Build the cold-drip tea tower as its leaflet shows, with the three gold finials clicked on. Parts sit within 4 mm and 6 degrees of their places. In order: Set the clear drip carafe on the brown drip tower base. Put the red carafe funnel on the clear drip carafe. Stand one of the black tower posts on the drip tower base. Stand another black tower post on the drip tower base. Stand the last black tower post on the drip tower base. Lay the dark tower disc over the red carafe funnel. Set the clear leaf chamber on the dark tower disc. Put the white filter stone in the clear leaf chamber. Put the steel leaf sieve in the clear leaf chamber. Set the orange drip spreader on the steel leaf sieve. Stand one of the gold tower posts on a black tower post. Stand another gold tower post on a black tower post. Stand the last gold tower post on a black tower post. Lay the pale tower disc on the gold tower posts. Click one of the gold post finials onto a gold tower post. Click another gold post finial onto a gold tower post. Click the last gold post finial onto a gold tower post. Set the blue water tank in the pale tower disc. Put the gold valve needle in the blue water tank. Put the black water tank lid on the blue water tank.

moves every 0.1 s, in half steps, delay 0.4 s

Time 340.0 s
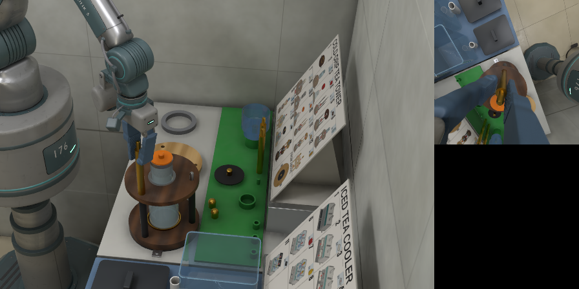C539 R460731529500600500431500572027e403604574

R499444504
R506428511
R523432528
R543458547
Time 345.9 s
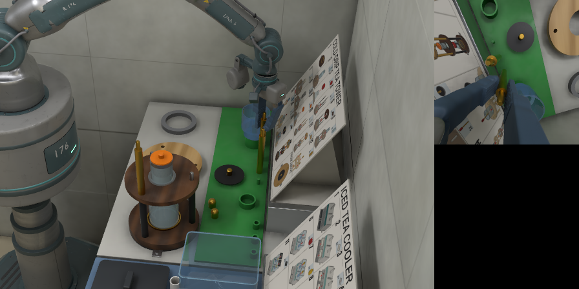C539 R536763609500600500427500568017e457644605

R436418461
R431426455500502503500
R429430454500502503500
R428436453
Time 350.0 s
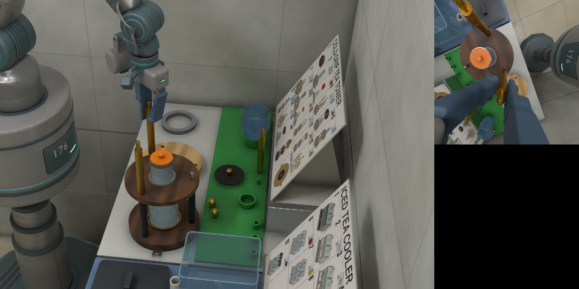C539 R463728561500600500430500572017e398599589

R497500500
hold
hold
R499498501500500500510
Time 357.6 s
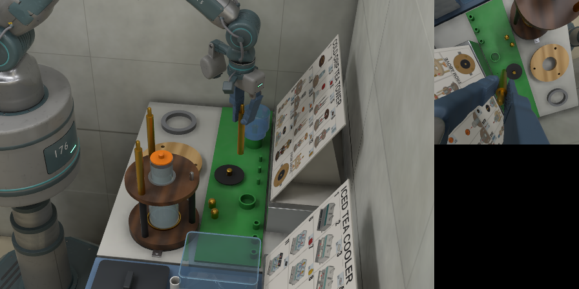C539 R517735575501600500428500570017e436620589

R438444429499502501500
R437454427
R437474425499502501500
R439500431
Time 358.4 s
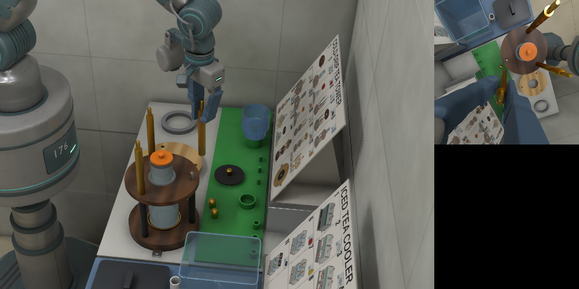C539 R492716545500600501430500571017e415608580

hold
hold
hold
hold
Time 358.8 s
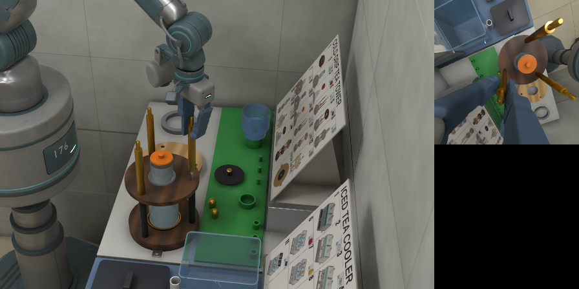C539 R489722542500600500430499571017e416609578

R499498501
hold
R499498504
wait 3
R499502501499502499500
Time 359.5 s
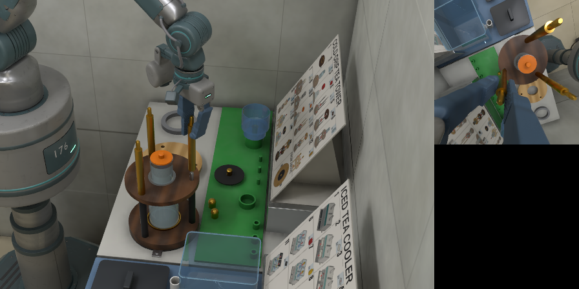C539 R489722542500600500430500571017e416609578

R499508501
R499510501
R497508500
R496508501
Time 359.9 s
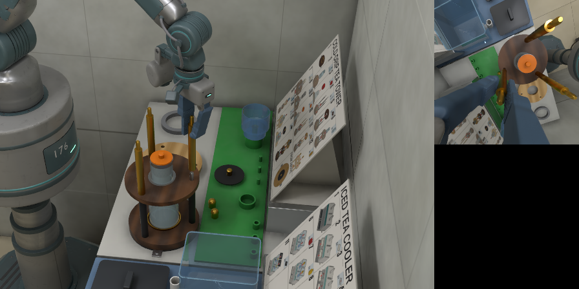C539 R489722543500600500430500572017e416609578

R496510501
R499518501
R500522500
R499520501
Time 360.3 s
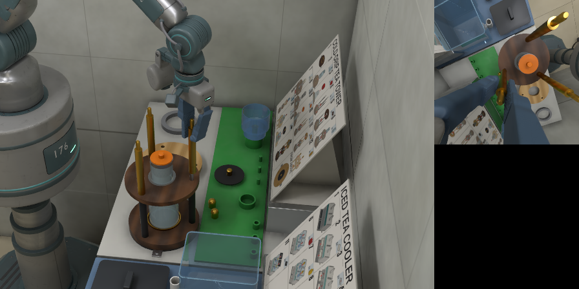C539 R489725543500600500431500572017e417609578

R499512501
R499504501
R499500501
hold
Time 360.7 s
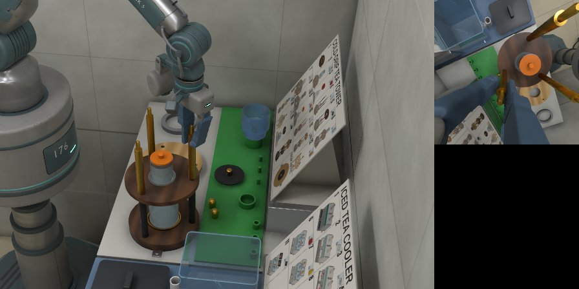C539 R489730543500600500431500572017e419611577

hold
R497498500500500500510
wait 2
R499498501
R497496503
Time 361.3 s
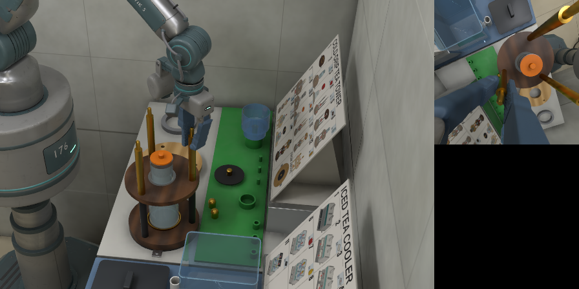C539 R489731543500600500431500572017e419611577

R496492504
R496472504
R497440503
R496414510
R492404523
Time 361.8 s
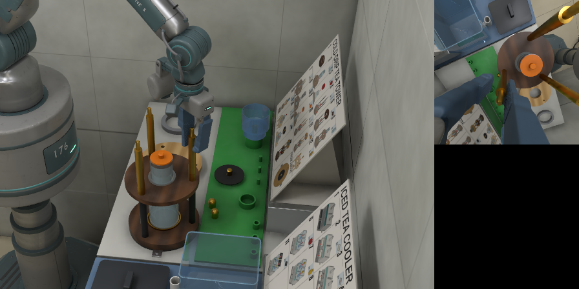C539 R489730543500600500431500572027e419611577

R487426548500500500503
R481468579
R477512598500502500515
R478538601
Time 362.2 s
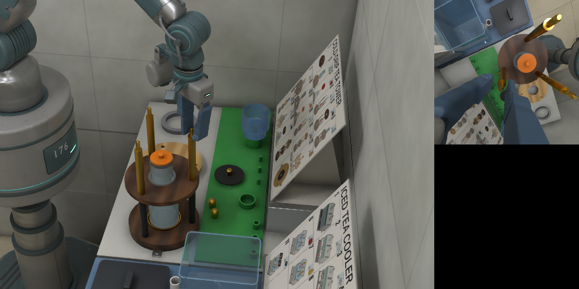C539 R488717544500600500431500572027e412606581

R478556592501502501516
R479568583
R481578576503502500515
R482584568501502499500
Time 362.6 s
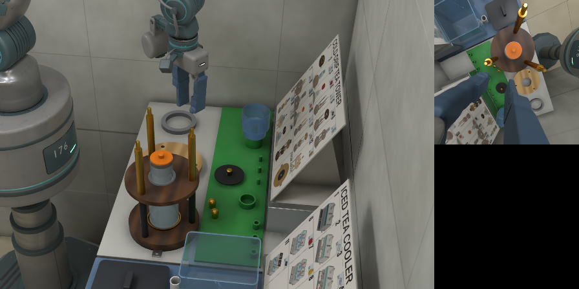C539 R485713561501600499431501573043e406602589

R484588561501502499505
R487594553
R488598543501502499500
R489600536
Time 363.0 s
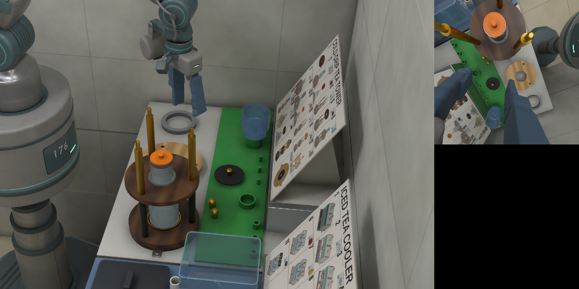C539 R481729578500600499432500574072e411604593

R490602532500502500500
R492604527
R493604520501502499500
R494602513
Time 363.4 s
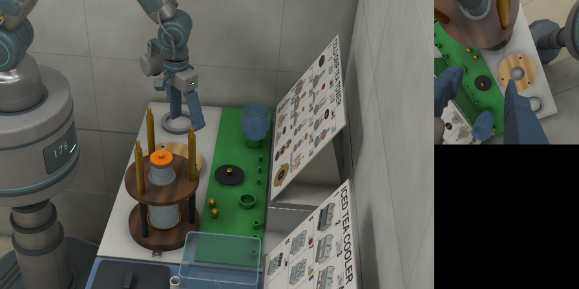C539 R479750589500600499433501575077e424610595

R496590507501502499500
R497572503
R497546500
R497518500
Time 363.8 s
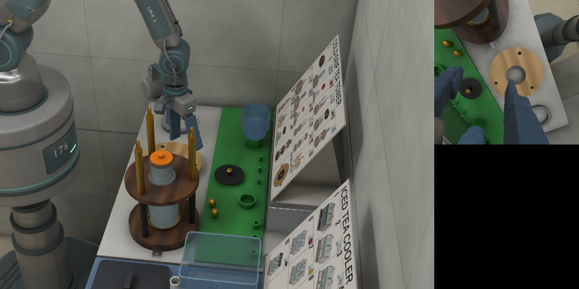C539 R478772594500600499434500575077e440623597

hold
hold
R498498499
hold
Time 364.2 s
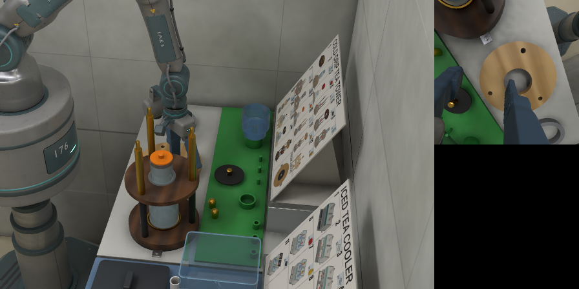C539 R478787595500600500435500576077e448632597

hold
hold
hold
hold
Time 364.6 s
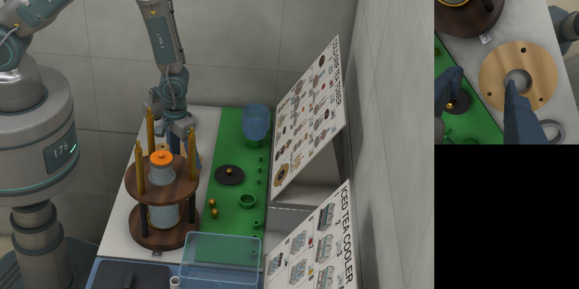C539 R478787595500600500435500576077e448632597

R497496497
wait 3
R496518499
R496538499502500501500
R496546499
R497538500
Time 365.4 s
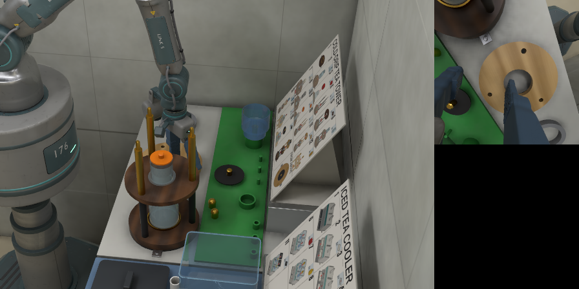C539 R478786595500600500435500576077e448632596

R498530499
R501522496
R501512496
hold
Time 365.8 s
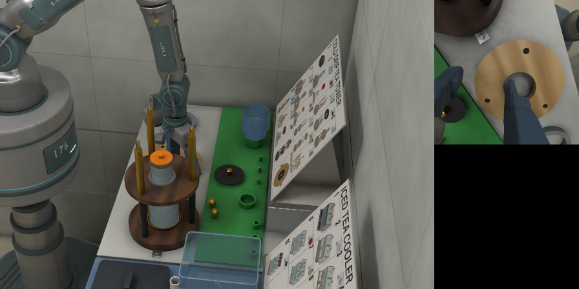C539 R477794594499600500435499576077e453639596

hold
R498496499500500500476
hold
hold
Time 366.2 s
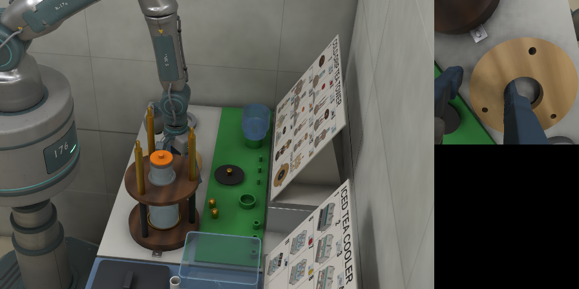C539 R478799594500600500435499576077e455642595

hold
R497498500
hold
hold
